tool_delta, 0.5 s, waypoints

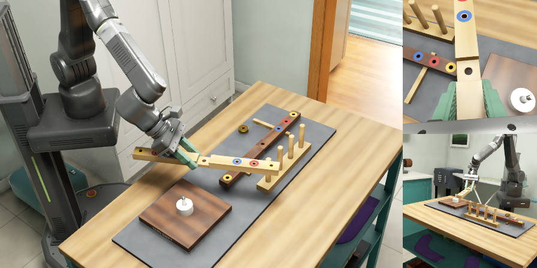R -85 872 970, 64 75 -16, -25 1 -97, 32. Camera 1013, -5 63 78, 100 8 0

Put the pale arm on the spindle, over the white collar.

R467576489468500536469
